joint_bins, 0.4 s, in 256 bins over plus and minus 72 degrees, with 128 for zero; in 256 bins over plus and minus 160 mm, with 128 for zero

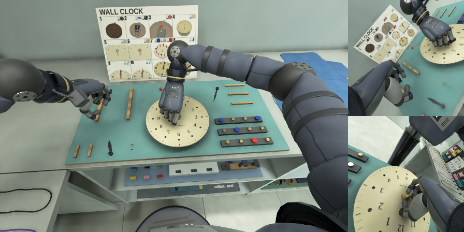R joints 79 22 -86 79 116 -97 -102, 461 -64 47, 0 0 -100, -94 34 0, 10, tips 17 29 107, 18 65 108, 6 43 74, -10 40 66, -21 39 59. L joints 77 62 -71 131 66 -71 42, 455 167 139, 0 0 -100, -88 48 0, 11, tips 17 -29 107, 18 -65 108, 7 -44 74, -10 -41 66, -21 -39 60. Torso joints 676. Camera 123 -10 518, 59 -8 -80, -13 -99 0

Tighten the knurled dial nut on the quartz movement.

125 136 131 135 128 141 149 0 129 140 121 130 115 120 129 128 126 128 128 125 128 128 127 128 128 128 128 128 128 128 29 128 128 128 128 128 128 128 128 128 128 128 128 128 128 128 128
